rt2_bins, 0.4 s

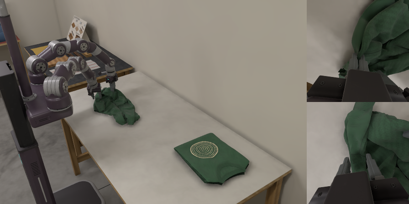R 434 286 53, 20 29 -94, 87 -50 4, 44. L 564 270 79, -1 0 -100, -82 -57 1, 7. Base. Camera -229 -1668 1137, 44 75 -50, 84 -54 -6

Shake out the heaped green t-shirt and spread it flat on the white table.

0 128 129 119 128 128 128 136 128 128 128 128 128 128 241 128 128 128
